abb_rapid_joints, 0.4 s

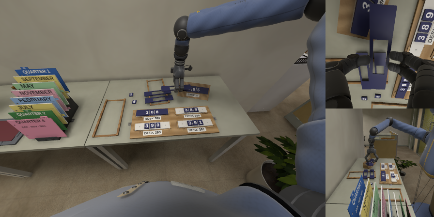R joints 113 27 -115 106 -71 16 -20, 748 -93 109, 1 1 -100, -99 -12 -1, 40, tips 0 -33 159, 15 30 160, -15 30 160. Torso joints 574. Base. Head 1 50. Camera 134 -4 606, 64 1 -76, 1 -100 0
MoveAbsJ [113.3,27.2,-114.9,105.6,-70.8,15.6,-20.3], vmax, fine, tool0;
g_MoveTo 40.5;
Set_thumb [0.0,-32.7,158.9];
Set_index [15.2,30.2,159.9];
Set_middle [-15.2,30.2,159.9];
Set_torso [574.2];
Set_base [0.0,0.0,0.0];
Set_head [0.6,49.6];

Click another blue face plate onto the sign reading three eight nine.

MoveAbsJ [113.8,35.7,-115.9,117.2,-71.3,11.8,-16.9], vmax, fine, tool0;
g_MoveTo 25.2;
Set_thumb [0.0,-25.8,155.7];
Set_index [15.2,24.9,157.7];
Set_middle [-15.2,24.9,157.7];
